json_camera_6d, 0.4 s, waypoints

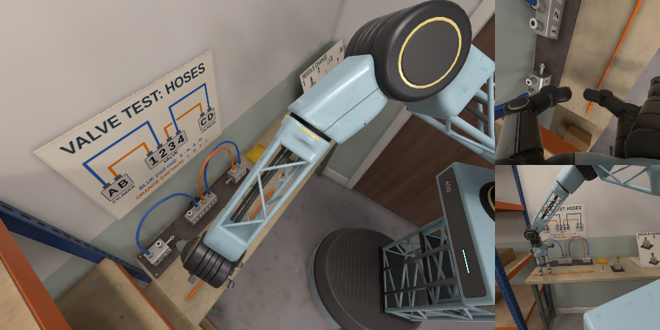R -150 280 688, -28 34 90, 86 50 8, 18, tips 0 -22 158, 30 125 157, 0 20 160, -30 125 157. Camera 831, 1 -57 -82
{"arm": {"position": [-0.150, 0.280, 0.688], "rotation": [0.418, -0.798, 0.434, 0.865, 0.496, 0.079], "gripper": 0.018, "thumb": [0.000, -0.022, 0.158], "index": [0.030, 0.125, 0.157], "middle": [0.000, 0.020, 0.160], "ring": [-0.030, 0.125, 0.157]}}

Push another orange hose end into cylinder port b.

{"arm": {"position": [-0.167, 0.366, 0.679], "rotation": [0.494, -0.702, 0.514, 0.867, 0.441, -0.231], "gripper": 0.018, "thumb": [0.000, -0.022, 0.158], "index": [0.030, 0.124, 0.157], "middle": [0.000, 0.020, 0.161], "ring": [-0.030, 0.125, 0.157]}}
